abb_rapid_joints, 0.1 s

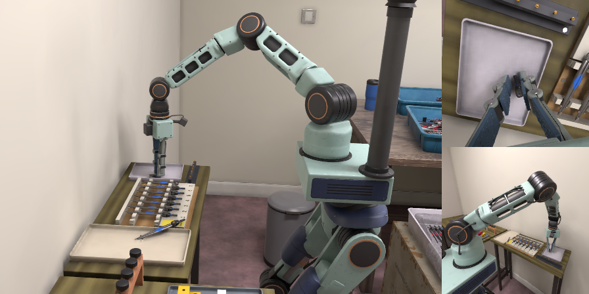R joints 52 59 44 88 -48 53 -23, 543 -222 833, 1 0 -100, -51 86 0, 18. Torso joints 366. Base. Camera 300 1355 1471, 2 -94 -33, -100 -3 4
MoveAbsJ [52.2,59.3,44.3,87.9,-48.2,53.0,-22.7], vmax, fine, tool0;
g_MoveTo 18.0;
Set_torso [365.8];
Set_base [0.0,0.0,0.0];

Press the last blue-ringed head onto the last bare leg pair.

MoveAbsJ [53.9,57.8,45.9,89.0,-46.9,52.2,-23.6], vmax, fine, tool0;
Set_base [0.2,0.0,0.0];
